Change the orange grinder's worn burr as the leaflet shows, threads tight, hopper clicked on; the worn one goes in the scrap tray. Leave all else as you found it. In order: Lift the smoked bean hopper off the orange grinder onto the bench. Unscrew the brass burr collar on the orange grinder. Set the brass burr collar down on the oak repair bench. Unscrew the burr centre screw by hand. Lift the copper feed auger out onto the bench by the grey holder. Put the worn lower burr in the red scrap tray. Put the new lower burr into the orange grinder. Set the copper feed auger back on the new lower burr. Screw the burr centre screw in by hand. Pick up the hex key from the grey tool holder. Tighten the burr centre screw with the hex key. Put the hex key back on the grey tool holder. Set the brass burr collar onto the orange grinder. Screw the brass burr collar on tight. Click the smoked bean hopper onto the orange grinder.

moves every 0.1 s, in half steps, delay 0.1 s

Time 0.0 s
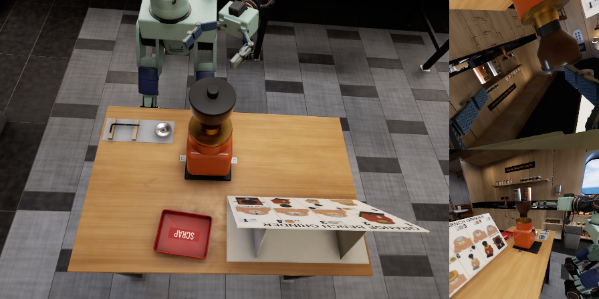C562 R497631393445507417582486444138e511552493

hold
R500500498
R501500494 B498499500
R505500489 B495498500
R507500487 B493497500
R508500485 B491496500
R510500479 B490495500
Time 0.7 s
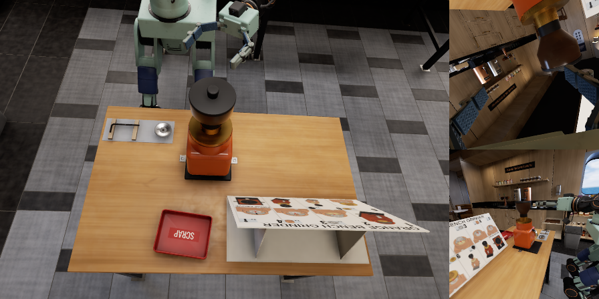C562 R497631393444507417582486444138e511553494

R510498477 B488494500
R511500475 B487494500
R511500475 B486494500
R513500472 B486494500
R513500472 B486494500
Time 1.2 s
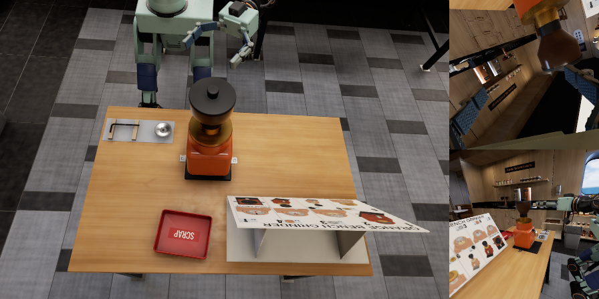C562 R497631393444507417582486444138e512555498

R513500474 B487494500
R512500477 B488494500
R510500477 B489494500
R508500481 B490495500
R508500483 B491496500
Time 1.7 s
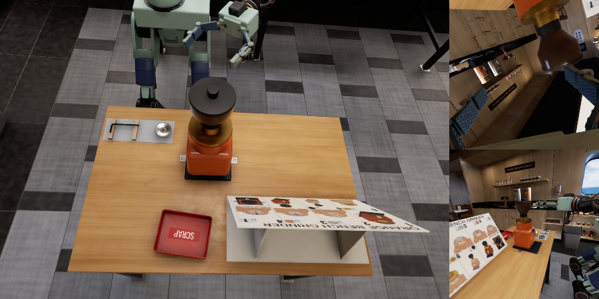C562 R496632393444507417582486444138e512558502

R507500487 B494497500
R503500492 B496498500
R502500496
hold
hold
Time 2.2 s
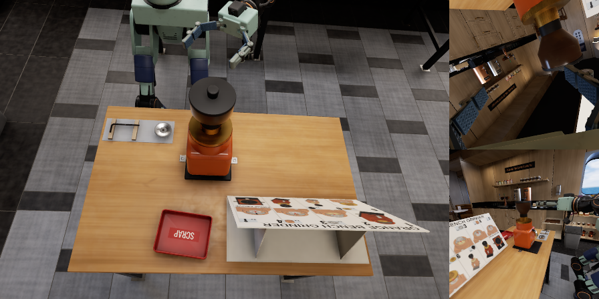C562 R496631393445507417582486444138e512559503

hold
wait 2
R502502500500500498500
R506506497499502494500e497496486
R510510495499504490500e493494475
R513514493500506486500e488490467
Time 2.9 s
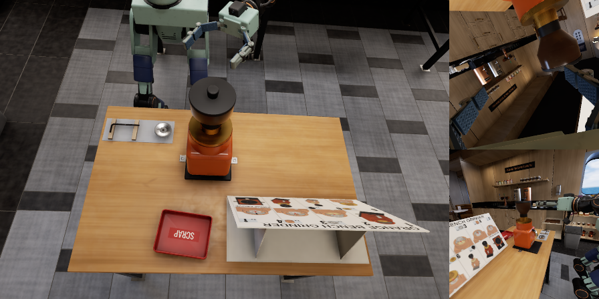C562 R497632393444509418581483444138e512558501

R517514492500506480500e484488460
R519512492497508474500e477484454
R521506492497510470500e471482451
R523500491497512468500e466482449
R525492491494514464500e460480450
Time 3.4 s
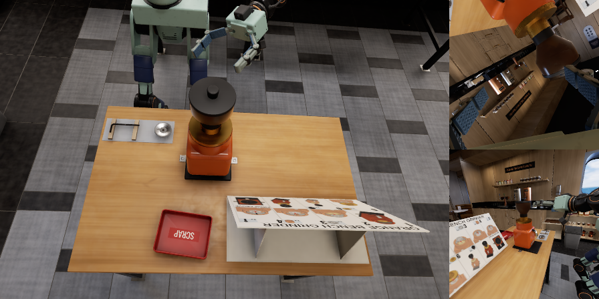C562 R502635391441518421572467439138e507555491

R525482491494516462500e455480455
R523470493492516461500e451480459
R519460494490518461500e450480465
R513454495490518463500e453482473
R512450495490516467500e453484479
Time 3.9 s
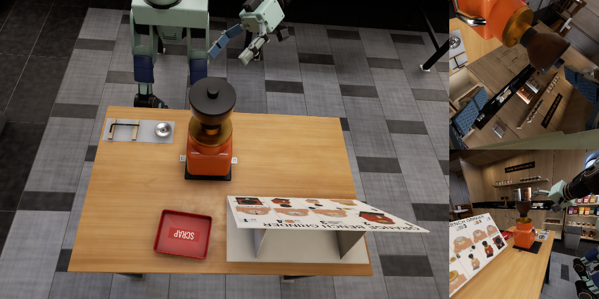C562 R508629389439534429546442433138e495550479

R508448497491516471500e458486484
R504452498491514473500e465488490
R502456500491512477500e469490495
R500464500492510483500e477492496
R502474500495506488500e486496498
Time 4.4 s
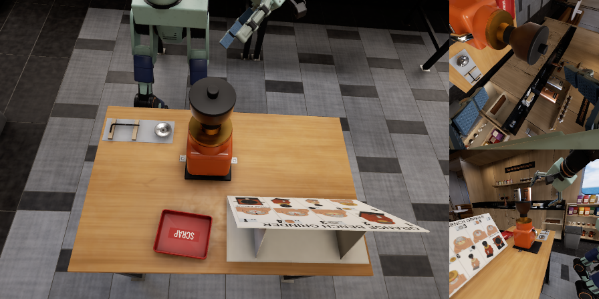C562 R510616388440546434517427434138e484546476

R500486500497504494500e492498499
hold
hold
hold
hold
R498504498500500498500
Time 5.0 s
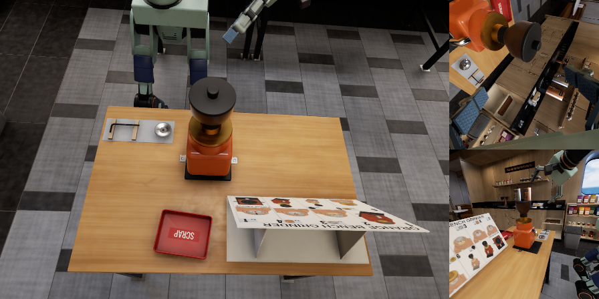C562 R510612388441547435510424435138e482545476

R496506496499502494500
R493510495499506488500
R491512493500508484500e485498490
R489516493500510480500e478498486
R489518491499512476500e477496488
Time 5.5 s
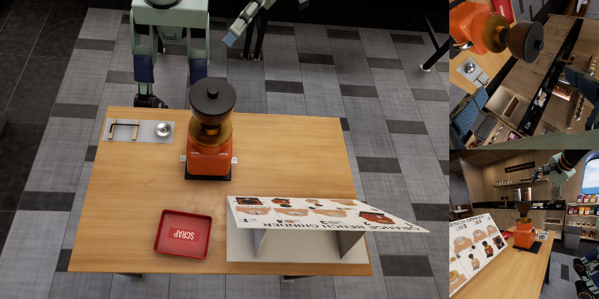C562 R509614387442552437502423436138e480545475

R489518491497514472500e475496491
R487518489497516468500e471496491
R487518489496518466500e469496491
R489516489496520464500e467494493
R489514487496522460500e465494496
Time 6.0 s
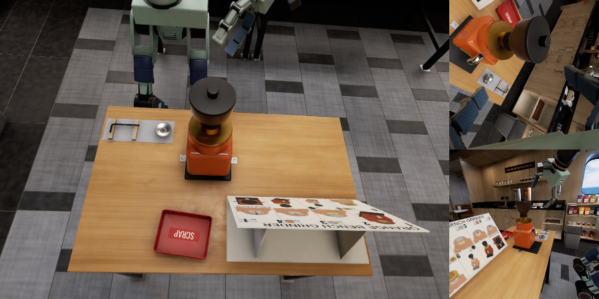C562 R506619385449565443472425440138e473544472

R489512487496524460500e464494498
R491506489494526460500e464494500
R495502488492528459500e464494504
R495498488492528459500e464494506
R495496488492528459500e465494510
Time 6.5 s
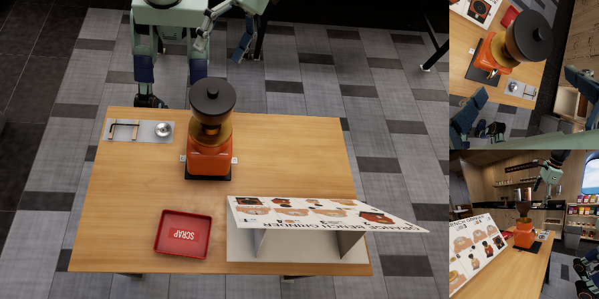C562 R503621381465579450430443458138e462542471

R497492486492528461500e467494512
R497488488492526463500e471496513
R499486488492526465500e473496513
R497484488494526466500e477496513
R499484488495524468500e481494514
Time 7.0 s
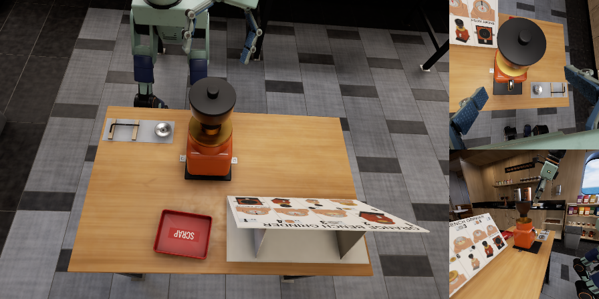C562 R502618378482585450406470484138e454541475

R499484490493522473500e483496514
R499484490493520477500e485498514
R499486490496516478500e489498511
R499488492496512482500e491498509
R499490494497510486500e493498509
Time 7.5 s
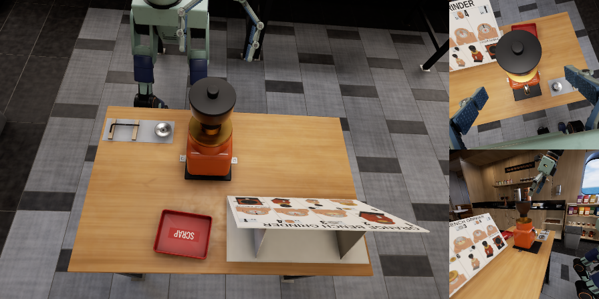C562 R502614375492585449400492502138e451540477

R500494498497508490500e497498506
R500496498499506494500
R498498498500502498500
hold
hold
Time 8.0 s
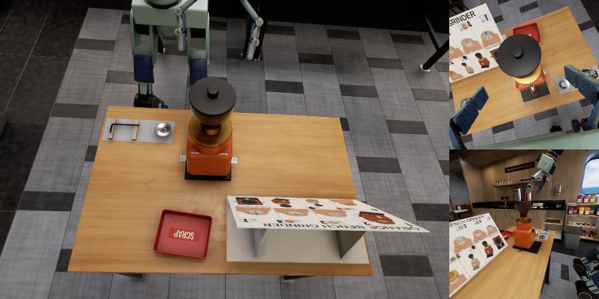C562 R502612374495585447400500509138e450540479

R500520482494500501482
R500542464490500501500
R499554454490500501500
R499556452488500501500
R501556452486498500500
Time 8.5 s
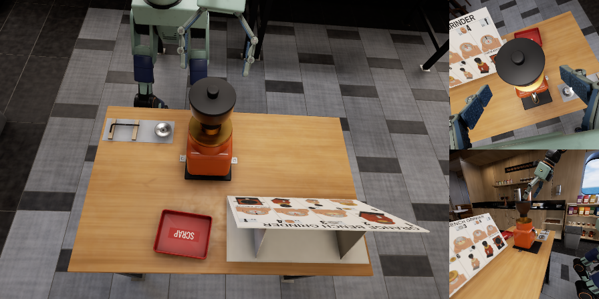C562 R501621367494581442400500509120e449543469

R501556452486498500500
R499550458486500502500
R500540466488500501500
R500522482
hold
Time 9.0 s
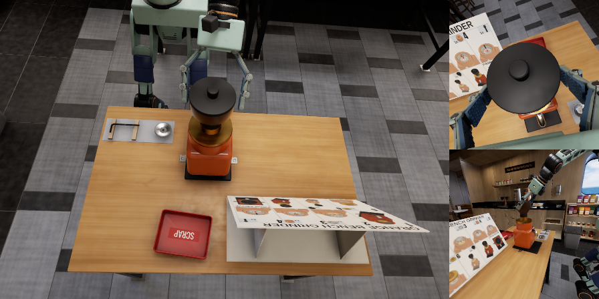C562 R502634356494575434400500509120e450546461

R498500500
R500500500500498500470
hold
hold
hold
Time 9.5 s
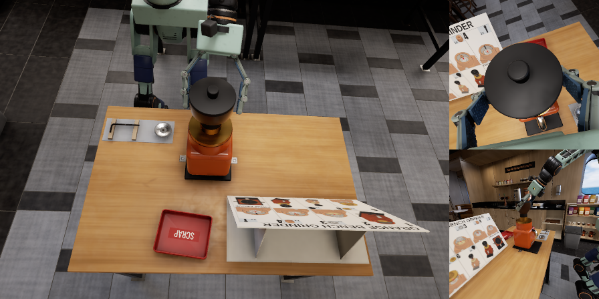C562 R501635356494574433400500508104e450547460

hold
hold
hold
hold
R502490498
R502480500
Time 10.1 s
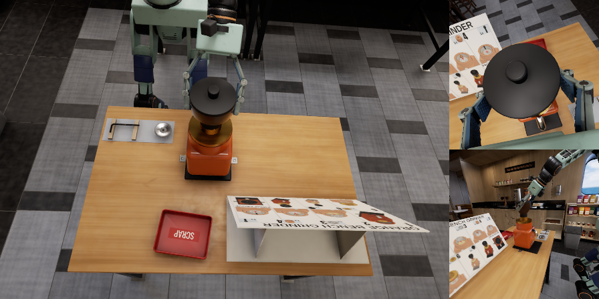C562 R501635356494575434400499508102e450547460

R502472500
R502470500e495496509
R502470500e495496509
R498476500e497496508
R500484502
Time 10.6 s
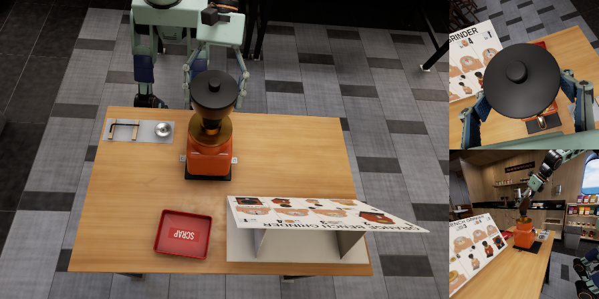C562 R501627356495575434400500508102e449545463

hold
hold
hold
R528498499500496500500
R560496498500492500500
R588494495498488500500
